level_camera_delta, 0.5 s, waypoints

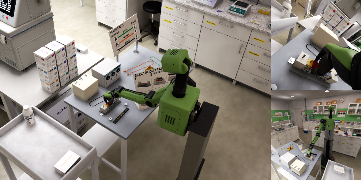R -158 1645 1608, -3 100 5, -76 -5 65, 14, tips 14 26 124, 15 65 125, 7 44 68, -10 41 61. Base. Camera 2586, 2 68 73, 100 -3 0

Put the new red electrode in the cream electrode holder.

R501504499500500500486t502505499i500494499m500500500r500500500 B500500500
